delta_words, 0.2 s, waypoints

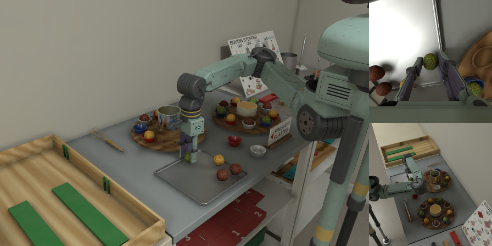R 31 591 935, 0 100 0, -54 0 84, 35. Base. Camera 1445, 1 45 89, 100 -2 0

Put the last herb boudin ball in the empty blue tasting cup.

R left 2 up 18 away 2 tipaway 0 close 1 B500500500
